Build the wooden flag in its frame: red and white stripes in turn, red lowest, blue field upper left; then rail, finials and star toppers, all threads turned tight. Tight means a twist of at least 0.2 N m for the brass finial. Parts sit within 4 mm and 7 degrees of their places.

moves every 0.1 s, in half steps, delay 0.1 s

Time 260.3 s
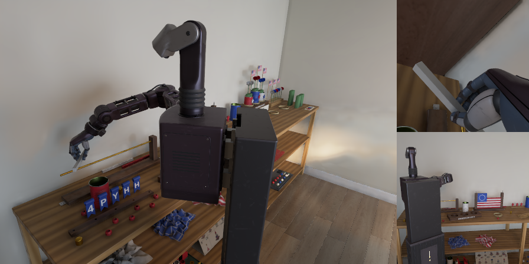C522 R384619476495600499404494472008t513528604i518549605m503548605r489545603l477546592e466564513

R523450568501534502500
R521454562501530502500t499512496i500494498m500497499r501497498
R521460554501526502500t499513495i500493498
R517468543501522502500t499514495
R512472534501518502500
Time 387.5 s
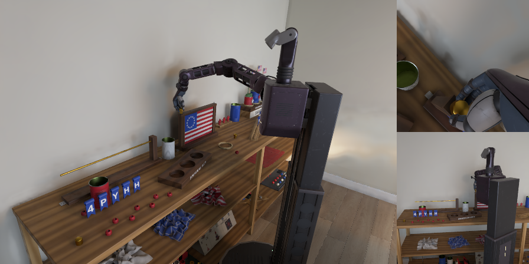C522 R475608615533590473430543557021t513524604i518557605m503557605r489551602l477553592e544544613

R506496504500610500500t503520493i499488496m500493497e491484486
R508496504502610499500t502518494i499489497m501494498
R510496503502612499500t502517495i499490497
R509496501500614500500e486492484
R510496499499614498500t503519494e483492481
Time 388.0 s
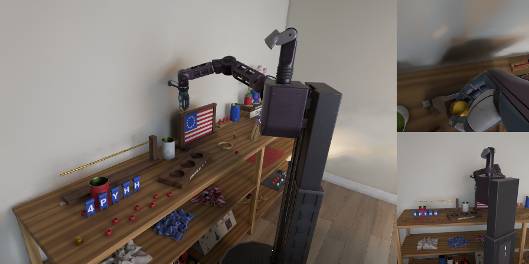C522 R475608615494591458512543590022t511522604i518556605m503557605r489551602l477553592e542541610

R511496496499612498500t504521493i499489496e483494481
R509496497501602497500t504523492i499488496m500492497e482494479
R508494497501564497500t505525491i499487496e488494483
R506494498500526500500t505527489i499485495m500491496
hold
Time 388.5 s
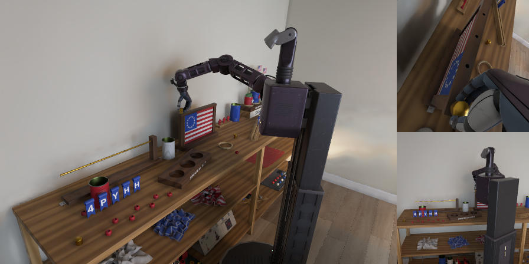C522 R475608615464591478578542546021t511523604i518556605m503557605r489551602l477553592e537539606

Rt504525490
Rt503519494i500488497m501493498
R506496500501494497500t501507498i500496499m501498499
R504496501499480498500t500499500i500501500m500501500r500501500l500501500
R503496501500444500500t500497500i500503500m500503500r500504500l500504500
